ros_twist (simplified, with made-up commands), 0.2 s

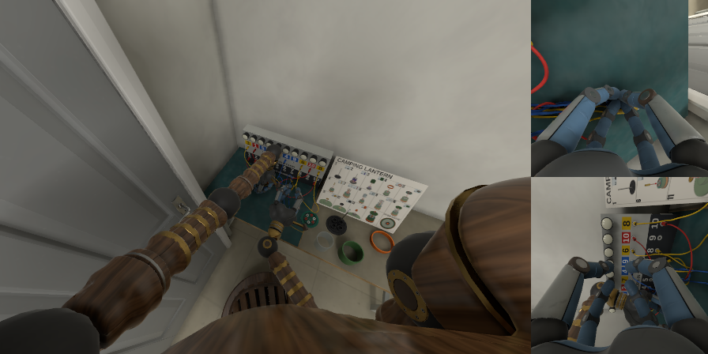R 511 -223 215, 81 -59 0, 42 57 -71, 36, tips 0 -27 179, 28 0 179, 0 28 179, -28 0 179. L 664 -75 27, -16 34 -93, -92 29 27, 2, tips 0 11 179, 14 2 180, -2 -11 178, -12 1 180. Base. Head -10 54. Camera 106 -15 946, 57 -11 -81, -18 -98 0

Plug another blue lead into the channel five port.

right_twist: {linear: {x: 0.000, y: 0.000, z: 0.000}, angular: {x: 0.00, y: 0.00, z: 0.00}}
right_gripper: {position: 0.035}
right_thumb: {thumb_x: 0.000, thumb_y: 0.000, thumb_z: 0.000}
right_index: {index_x: 0.000, index_y: 0.000, index_z: 0.000}
right_middle: {middle_x: 0.000, middle_y: 0.000, middle_z: 0.000}
right_ring: {ring_x: 0.000, ring_y: 0.000, ring_z: 0.000}
left_twist: {linear: {x: 0.000, y: 0.000, z: 0.000}, angular: {x: 0.00, y: 0.00, z: 0.00}}
left_gripper: {position: 0.000}
left_thumb: {thumb_x: 0.000, thumb_y: 0.000, thumb_z: 0.000}
left_index: {index_x: 0.000, index_y: 0.000, index_z: 0.000}
left_middle: {middle_x: 0.007, middle_y: -0.009, middle_z: -0.003}
left_ring: {ring_x: 0.000, ring_y: 0.000, ring_z: 0.000}
cmd_vel: {linear: {x: 0.000, y: 0.000}, angular: {z: 0.00}}
head: {pan: 0.00, tilt: 0.00}
